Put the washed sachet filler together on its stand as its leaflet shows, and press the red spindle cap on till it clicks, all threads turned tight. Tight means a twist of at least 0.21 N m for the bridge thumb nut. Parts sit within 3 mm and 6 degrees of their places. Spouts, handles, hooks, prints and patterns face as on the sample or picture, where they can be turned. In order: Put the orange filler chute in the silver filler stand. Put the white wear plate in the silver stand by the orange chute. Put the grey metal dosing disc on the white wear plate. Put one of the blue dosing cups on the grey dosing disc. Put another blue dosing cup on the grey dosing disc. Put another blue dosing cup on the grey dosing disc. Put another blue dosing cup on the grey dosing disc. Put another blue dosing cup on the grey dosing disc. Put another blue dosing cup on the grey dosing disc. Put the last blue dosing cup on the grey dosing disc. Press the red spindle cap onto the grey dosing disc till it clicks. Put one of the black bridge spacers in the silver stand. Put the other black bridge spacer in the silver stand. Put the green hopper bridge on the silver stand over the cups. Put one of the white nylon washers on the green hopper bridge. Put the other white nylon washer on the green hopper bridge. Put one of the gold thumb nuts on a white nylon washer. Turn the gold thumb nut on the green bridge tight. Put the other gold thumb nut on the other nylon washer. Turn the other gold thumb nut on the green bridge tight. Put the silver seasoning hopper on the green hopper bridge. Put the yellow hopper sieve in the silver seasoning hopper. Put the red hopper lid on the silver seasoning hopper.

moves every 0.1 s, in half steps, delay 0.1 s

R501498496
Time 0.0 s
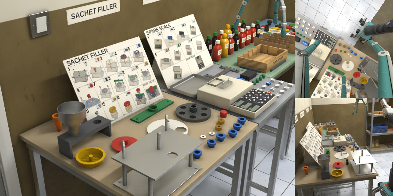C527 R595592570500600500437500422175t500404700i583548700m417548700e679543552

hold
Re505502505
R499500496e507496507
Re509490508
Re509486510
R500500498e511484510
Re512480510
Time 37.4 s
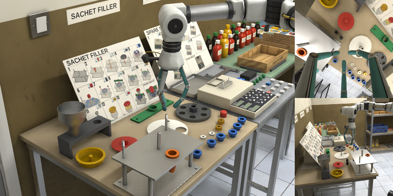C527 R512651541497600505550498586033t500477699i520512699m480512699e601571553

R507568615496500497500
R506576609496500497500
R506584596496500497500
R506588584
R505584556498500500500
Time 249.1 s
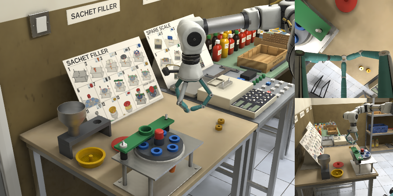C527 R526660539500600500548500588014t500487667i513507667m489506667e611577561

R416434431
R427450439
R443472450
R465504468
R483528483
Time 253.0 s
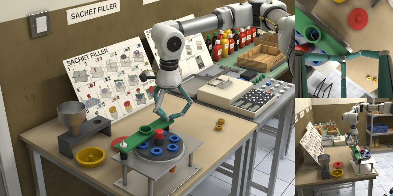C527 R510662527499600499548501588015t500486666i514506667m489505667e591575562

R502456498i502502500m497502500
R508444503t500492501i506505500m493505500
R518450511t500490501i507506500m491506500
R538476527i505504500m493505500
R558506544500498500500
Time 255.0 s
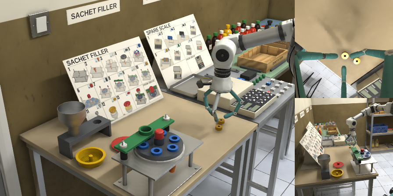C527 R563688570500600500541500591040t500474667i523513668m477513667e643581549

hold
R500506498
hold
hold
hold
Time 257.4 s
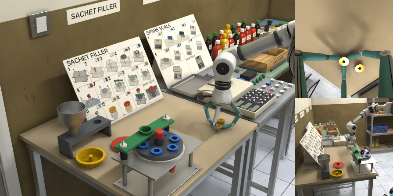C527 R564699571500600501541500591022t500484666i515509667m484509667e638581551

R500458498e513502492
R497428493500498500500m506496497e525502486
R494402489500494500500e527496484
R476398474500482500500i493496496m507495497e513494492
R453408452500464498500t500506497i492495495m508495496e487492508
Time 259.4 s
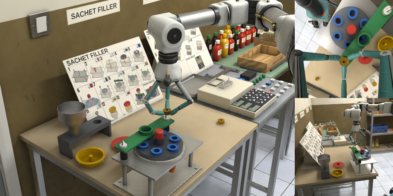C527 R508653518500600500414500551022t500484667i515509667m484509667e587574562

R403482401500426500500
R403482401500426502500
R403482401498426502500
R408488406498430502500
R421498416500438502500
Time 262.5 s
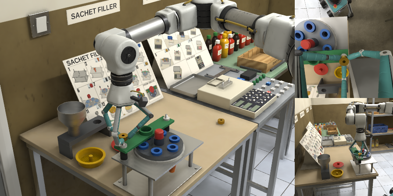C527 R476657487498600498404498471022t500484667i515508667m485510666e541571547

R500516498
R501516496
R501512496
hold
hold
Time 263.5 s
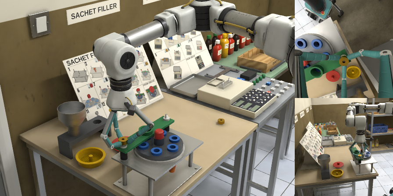C527 R476660487500600500403500524022t500483667i516507666m485510666e540573546

R499498496500650500500e500498500
R498500498500650500500
R498500498500650500500
R498500498500650500500
R498500498500650498500
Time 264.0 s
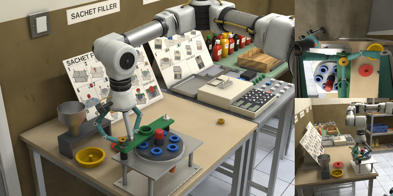C527 R476660487500600500476500597022t500483667i515508666m484509666e540572546

R498498498500650498500e500498500
R498498500500650500500
R498498500500650500500
R498500500500650500500m509494496
R500500500500650500500e504498503
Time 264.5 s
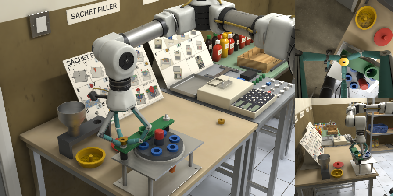C527 R476660487500600500575500566022t500484666i515509666m484510666e540572546

R500500500500650500500
R500498500500650498500
R500498500500650498500
R500500500500650498500e500500500
R502500500500650500500
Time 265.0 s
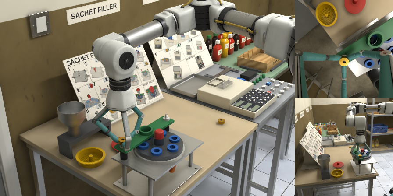C527 R476660487500600499594500465022t500484666i515509666m484510666e540572546

R502498500500650500500
R502498500500650500500
R502500498500650500500e504500503
R502498498500650500500
R502498498500648500500
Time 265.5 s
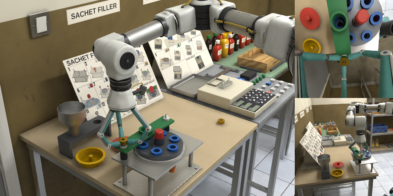C527 R476660487500600500512500401022t500484666i516509666m485509666e540572546

R502498498500640500500
R502498498500600500500
R500498498500554500500e500496500
hold
hold
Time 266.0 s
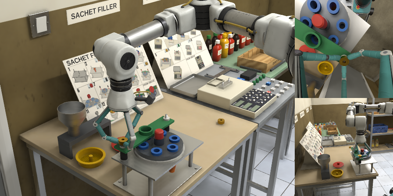C527 R476660487500600500440500420022t500484666i516508666m485509666e540572546

hold
R502498498500500500500
Rt500503499i495498498m504497498
R500500498500498500500t500499500i499500500m501500500
R500500498500470500500i501500500m499500500
R501500496500424500500t500498500i501501500m498501500
R501498496500382500500t500498500i501501500m498501500
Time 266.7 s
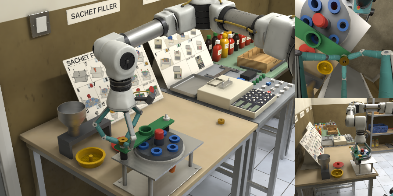C527 R476660487500600500446500416025t500482667i517509666m484510667e540571546

R500498498500358500500t500497500i502501500m498502500
R500498498500350500500i502500500e500502500
R502498498500348500500t500498500
R501498496500350500500i500501500m499500500
R501496496500350500500t500499501e500500500
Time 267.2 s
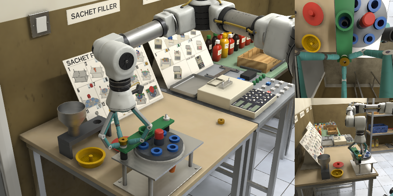C527 R475660487500600500545500411031t500479667i520510667m481512667e540572546

R503498496500350500500t500499501i500501501
R503496496500348502500m499500501
R503498496500348502500
R502498498500348502500e504500503
R502498498500350500500
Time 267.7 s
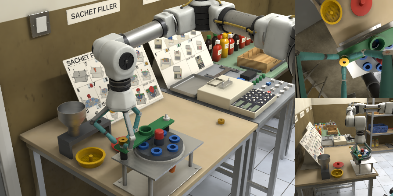C527 R475660487500600500600500500033t500478668i520511668m480511668e540572546

R500498498500350500500
R501496496500350500500
R502498498500348500500e504502503
R502498498500348500500
R502498498500350500500
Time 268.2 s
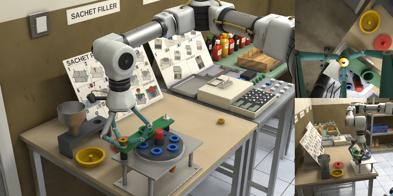C527 R475660487501600500545500589033t500478668i520511668m480511668e539573546

R501498496500350500500e504502503
R501498496500350502500
R503496496500348500500
R502498498500348500500e504500503
R502498498500350500500
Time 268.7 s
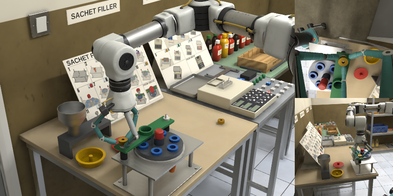C527 R475660487500600500440500580033t500478668i520511668m480511668e539573546

R500498498500350500500
R503496496500350500500t500505500i496497500m505497500
R503496496500348500500e504498503
R503498496500376500500t500501500i496498500m505497500
R500498498500426500500i495498500m501500500
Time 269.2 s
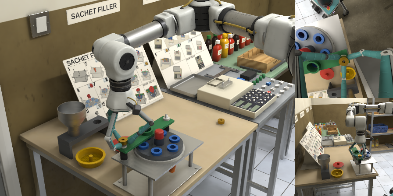C527 R476660487500600500401500483025t500481668i517509668m484509668e540573546

R502498498500496500500t500503498i498498498m503499498
R502498498500566500500t500507497i495496497m506497497
R502498498500616500500t500508497i494496496m507496496
R502498498500642500500t500506497m505496497e504500503
R501496496500648500500t500506497i493496496m505495497
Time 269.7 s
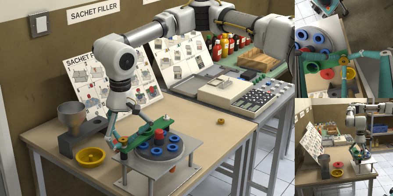C527 R476660487500600500400500505021t500482667i515509667m487509667e540573546

R501496496500650500500t500507497i492495496m506495497
R501496496500650500500t500508496i491495495m507494496
R501496496500652500500m508494495e500498500
R501496496500652500500
R501496496500652500500
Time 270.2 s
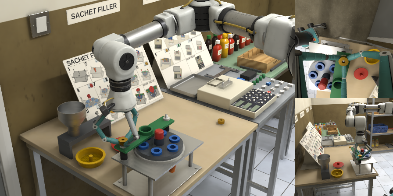C527 R476660487500600500459500591021t500482667i514509667m486509667e540573546

R498496498500650500500
R498496498500650500500e504498503
R498496498502650500500
R498496498502652498500
R498496498500652498500
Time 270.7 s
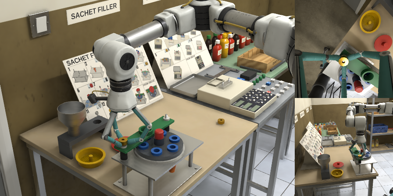C527 R476661487500600500563500578021t500482667i513510667m486509667e540572546

R498496498500652500500e504500503
R498496498500650500500
R498496500502650500500
R498496500500650500500
R498496500500652500500e504496503
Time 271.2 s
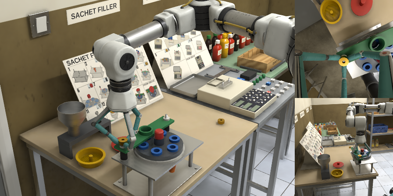C527 R476661487500600500598500479021t500483667i514510667m486509667e540572546

R498496500500652500500
R500496500500652498500
R500496500500650498500
R500496500500650500500
R500496500500650500500e504496503
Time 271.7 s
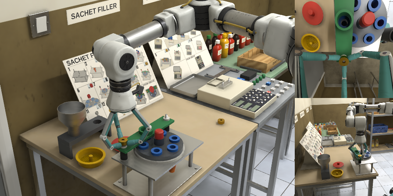C527 R476661487500600500525500403021t500483667i514510667m486509667e540572546

R500496500500652500500
R500496500500624500500
R500496500500578500500
hold
hold
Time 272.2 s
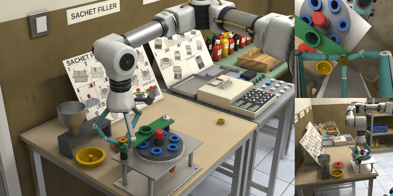C527 R475661487500600500442500419021t500483667i514510667m487509667e540572546

hold
hold
R502496498500498500500t500506497i493496497m506495497
R502496498500488500500t500502499i497499499m502498499
R502496498500446500500t500499500i501500500m499500500
R502496498500400500500t500499500i501500500m499501500
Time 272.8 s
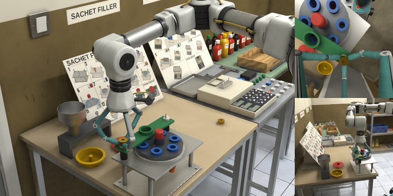C527 R475661487500600500443500418022t500482667i515510668m486509667e540572546

R500498498500368500500t500498500i502500500m499501500e500502500
R502498498500354500500t500498500m498501500
R502498498500350500500t500496499i503500499m497502499
R502498498500350500500t500498500
R502498498500350500500m499501500e500500500
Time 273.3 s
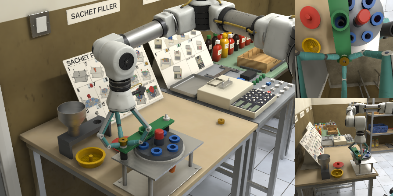C527 R476660487500600500535500406030t500478667i518511667m483511667e540572546

R500498498500350502500i501500500m498500500
R501496496500350502500
R503498496500350502500m498500500
R503498496500350500500t500499500e500502500
R502498498500350500500m500500501
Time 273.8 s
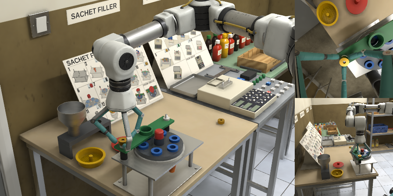C527 R475661487500600499599500489032t500478667i519512667m480512667e540572546

R500496498500350500500
R500498498500348502500e504498503
R502498498500348502500
R503498496500350500500
R503496496500350500500
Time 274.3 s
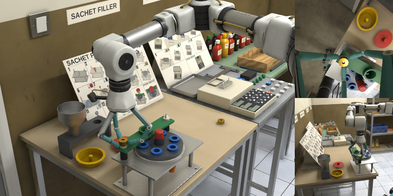C527 R475661487500600500554500584033t500477667i519512667m480512668e540572546

R501498496500350500500
R500498498500350500500e504502503
R502498498500350500500
R502496498500350500500
R503498496500350500500e504500503
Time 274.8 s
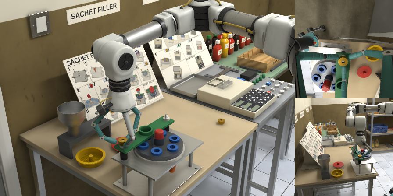C527 R475661487500600500450500587033t500477667i519512667m480512668e539573546

R503498496500350500500
R503498496500348500500t500502501i498499501m502498500
R503496496500348500500t500505501i496497501m504497500
R502496498500358500500t500505500m504497500e504498503
R500498498500400500500t500506500i496497500m505497500
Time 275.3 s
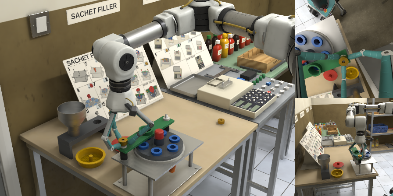C527 R476661487500600500400500494026t500480668i517510668m483509668e539573546

R500498498500458500500t500501499i499499499m501500499
R501498496500534500500t500503498i496497497m504499498
R500498498500594500500t500507495i492495495m507497495
R502498498500632500500t500509495i490494494m510495495
R501496496500646500500m508495495e504498503
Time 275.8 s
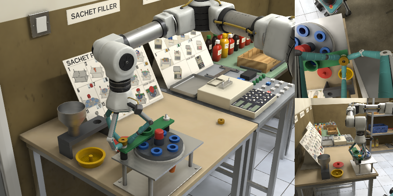C527 R476661487500600500400500495022t500482667i515509667m486509667e540573546

R501496496500650500500
R501496496500650500500
R501496496500650500500m508495496
R501496496502650500500
R499496496502652500500e500498500
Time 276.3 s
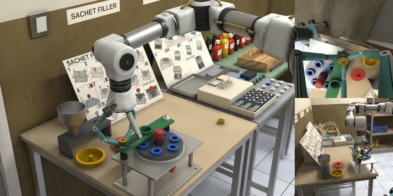C527 R476661487500600500450500586021t500482667i515509667m486508667e540573546

R499496496502652500500
R498496498500652500500
R498496498500650500500e504498503
R498496498500650500500
R498496498500650500500
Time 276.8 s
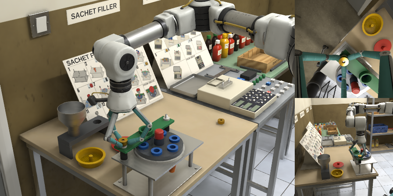C527 R476661487500600500555500584021t500483667i514509667m485509667e540573546

R498496500500652500500e504498503
R498496500500652500500
R498496500500652500500
R498496500500650500500
R500496500500650500500e504496503
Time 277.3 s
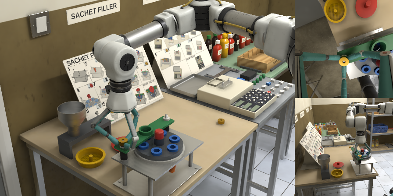C527 R476661487500600500599500489021t500483667i514510667m485509667e540572546

R500496500500650498500
R500496500500652498500
R500496500500652498500
R500496500500652500500
R502496500500650500500e504496503
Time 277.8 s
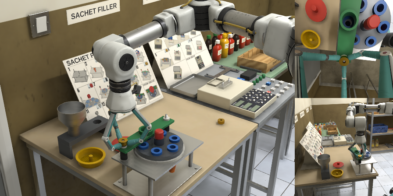C527 R476661487500600500535500406021t500483667i515509667m486509667e540572546

R502496500500650500500
R502496498500642500500
R502496498500602500500
R502496498500556500500
hold
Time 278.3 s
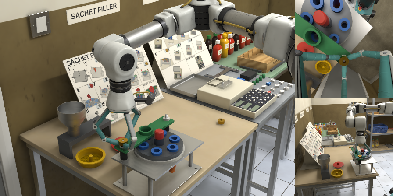C527 R475661487500600500443500418021t500483667i515509667m486509667e540572546

hold
hold
Rt500506497i491493495m508494495
hold
hold
R502494498
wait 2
R502494498500498500500t500503499i495497498m504497498
R502494498500488500500t500500499i499500500m501500500
R502496498500448500500t500499500i501500500m499500500
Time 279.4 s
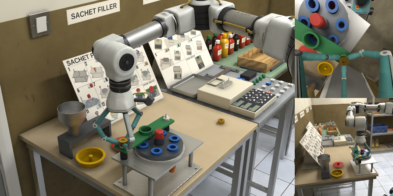C527 R475661487500600500440500420022t500482667i516509668m486509667e540572546

R502496498500402500500t500499499i501500499m499501499
R502498498500368500500t500498500i502500499m498501499e504502503
R502498498500354500500t500497500i502500499
R500498498500350502500t500497500i502501499m497501500
R503498496500348502500i502501500m498501500e504498503
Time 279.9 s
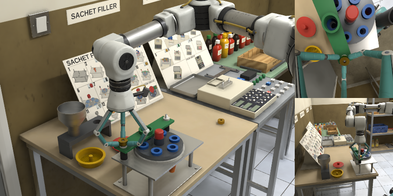C527 R476661488500600500513500401029t500479667i518511667m483510667e540572546

R503498496500348500500m498501500
R503496496500350500500
R501498496500350500500m499501501
R500498498500350502500t500500501
R502498498500350502500e504498503
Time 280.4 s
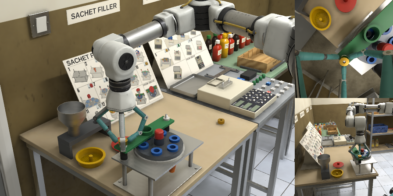C527 R475661487500600500594499467032t500478667i520511667m480511667e540572546

R502498498500350500500
R503496496500350500500
R501498496500348500500
R500498498500348502500
R502498498500348502500e504498503
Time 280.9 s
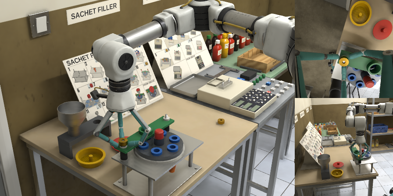C527 R475661487501600500572500570033t500478668i520511667m480512668e539572546

R502496498500350500500
R503496496500350500500
R501496496500350500500
R502498498500350500500
R502498498500350500500e504498503
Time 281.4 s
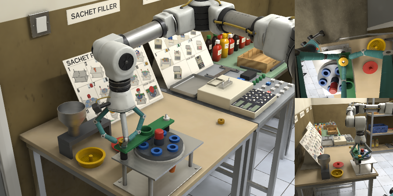C527 R475661487500600500470500595033t500478668i520511667m480512668e539572546

R502498498500350500500
R501498496500350500500
R503498496500348500500t500503500i498499501m502498500
R502498498500348500500t500505500i496498501m504497500
R502498498500358500500t500505500i496498500m504497500e504498503
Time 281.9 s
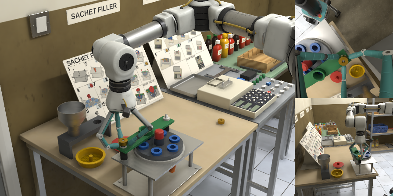C527 R475661487500600500401500516030t500479668i519511668m481511668e539572546

R502498498500400500500t500500499i495497500m505498500
R501496496500458500500i499499500m505498500
R501498496500534500500t500502499i499498499m501500499
R502498498500594500500t500507498i497496497m503498498
R502498498500632500500t500508497i493496496m506496496
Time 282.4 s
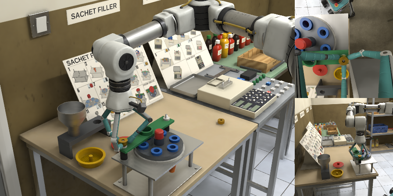C527 R475661487500600500403500476023t500481667i516509668m486509668e539572546

R502496498500646500500m506495496
R501496496500650500500t500507497i492496496m507495496e504496503
R501496496500650500500t500508496i492496496m507494496
R501496496502650500500t500509495i491495495m508494495
R501496496502650500500
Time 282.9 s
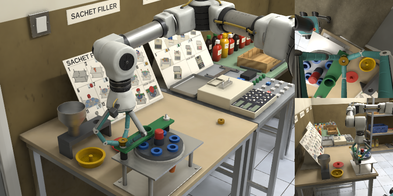C527 R476661487500600500432500573021t500482667i514509667m486509667e540572546

R500496498500652500500
R498496498500652500500e504500503
R498496498500652500500
R498496498500650500500
R498496498500650500500
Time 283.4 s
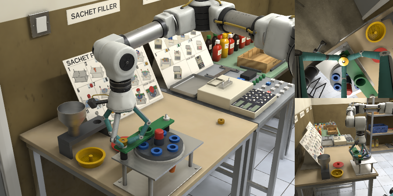C527 R476661487500600500535500594021t500483667i514510667m486509667e540572546

R498496498500650500500e504500503
R498496500500652498500
R498496500500652498500
R498496500500652500500e504496503
R500496500502650500500
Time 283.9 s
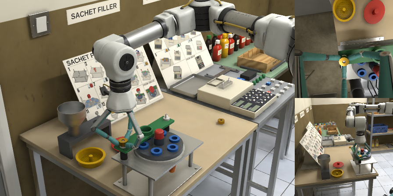C527 R476661487500600499599500511021t500483666i514510667m486509667e540573546

R500496500502650500500
R500496500500650498500
R500496500500652500500e504498503
R500496500500652500500i492495496m509493495
R500496500500652500500
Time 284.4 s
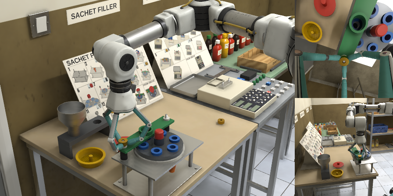C527 R476661487500600500555500416021t500483666i514510667m486510667e540572546

R500496500500650500500
R502496500500650500500e504498503
R502496498500642500500
R502496498500602500500
R502496498500556500500
